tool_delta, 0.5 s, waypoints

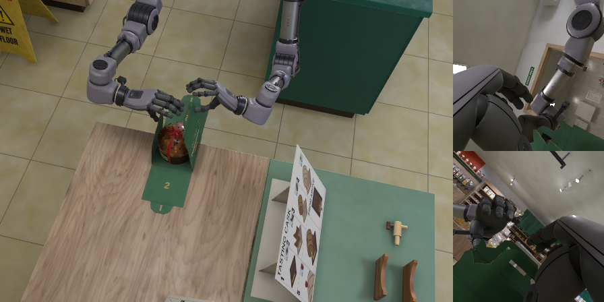R -124 1240 817, 68 69 -25, 70 -71 -5, 96, tips 15 -13 123, 26 106 124, 5 106 126, -16 106 122, -40 102 103. L -43 1249 882, -96 21 -21, 28 85 -44, 70, tips 15 -4 124, 24 -89 125, 5 -89 125, -15 -89 122, -36 -86 110. Base. Camera 1488, 4 87 48, 100 -5 0

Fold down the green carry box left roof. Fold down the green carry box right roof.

R499508510501499499500t500500500i500500500m500500500r500500500l500500500 L504496511500500500499i500500500m500500500r500500500l499497499
